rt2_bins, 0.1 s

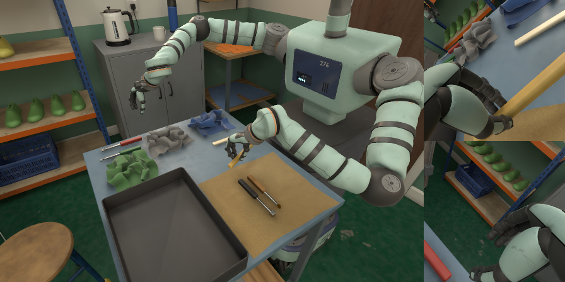R 652 -340 133, 23 6 -97, 26 -97 0, 38, tips 13 14 105, 18 64 105, 3 64 105. L 448 24 66, 0 0 -100, -42 91 0, 11, tips 12 -26 105, 18 -49 106, 3 -50 105. Base. Camera 829 481 576, -42 -68 -60, -85 53 -1

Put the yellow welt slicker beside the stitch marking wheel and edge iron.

0 128 128 128 128 128 128 135 128 128 128 128 128 128 128 128 128 127 133 129 128 128 140 255 128 128 128 128 128 128 128 128 128 128 128 128
